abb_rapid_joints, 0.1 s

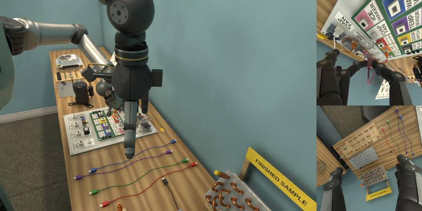R joints 141 20 -127 94 -72 46 65, 540 -146 522, 0 0 -100, 0 100 0, 126, tips 0 -75 145, 23 74 147, 0 74 147, -23 74 147. L joints 69 69 -102 114 -81 -51 125, 408 496 146, 21 52 -83, -95 30 -5, 5, tips 0 13 143, 23 -77 145, 0 -10 144, -23 -78 145. Torso joints 926. Base. Camera 574 -517 807, 4 85 -53, 100 -2 5
T_ROB_R: MoveAbsJ [141.0,20.0,-127.4,93.8,-71.7,45.7,65.4], vmax, fine, tool0;
T_ROB_R: g_MoveTo 126.1;
T_ROB_R: Set_thumb [0.0,-75.3,145.1];
T_ROB_R: Set_index [23.0,73.6,146.7];
T_ROB_R: Set_middle [0.0,73.6,146.7];
T_ROB_R: Set_ring [-23.0,73.6,146.7];
T_ROB_L: MoveAbsJ [68.7,69.0,-101.9,113.9,-80.6,-50.9,125.3], vmax, fine, tool0;
T_ROB_L: g_MoveTo 5.2;
T_ROB_L: Set_thumb [0.0,13.3,142.7];
T_ROB_L: Set_index [23.0,-77.1,145.2];
T_ROB_L: Set_middle [0.0,-9.6,143.8];
T_ROB_L: Set_ring [-23.0,-77.8,145.1];
Set_torso [926.4];
Set_base [0.0,0.0,0.0];

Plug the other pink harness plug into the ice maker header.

T_ROB_R: MoveAbsJ [141.1,20.0,-127.4,93.7,-71.7,45.9,65.3], vmax, fine, tool0;
T_ROB_L: MoveAbsJ [83.3,59.2,-121.4,110.9,-83.2,-43.6,142.2], vmax, fine, tool0;
T_ROB_L: g_MoveTo 0.0;
T_ROB_L: Set_thumb [0.0,-24.1,115.2];
T_ROB_L: Set_index [23.0,-77.1,145.5];
T_ROB_L: Set_middle [0.0,40.4,94.0];
T_ROB_L: Set_ring [-23.0,-77.5,145.3];
Set_torso [925.5];
